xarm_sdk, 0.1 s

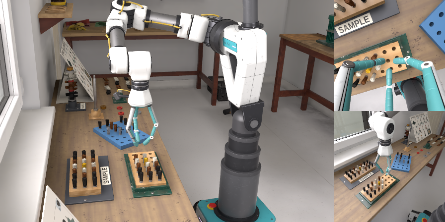R 431 24 90, 1 1 -100, -81 -59 -1, 21, tips 0 -18 200, 15 9 200, -15 8 199. Base. Camera 690 1234 700, -26 -89 -37, -96 27 2
arm.set_servo_cartesian([430.7, 23.9, 90.1, -179.5, 0.1, -53.8])
arm.set_gripper_position(104)
arm.move_thumb(0.0, -17.5, 199.7)
arm.move_index(14.8, 8.5, 199.7)
arm.move_middle(-14.5, 8.1, 199.1)
base.move(0.0, 0.0, 0.0)

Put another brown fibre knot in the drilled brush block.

arm.set_servo_cartesian([442.7, -44.0, 90.1, -179.9, 0.0, -41.8])
arm.set_gripper_position(102)
arm.move_index(14.4, 8.4, 199.8)
arm.move_middle(-14.2, 7.6, 198.9)
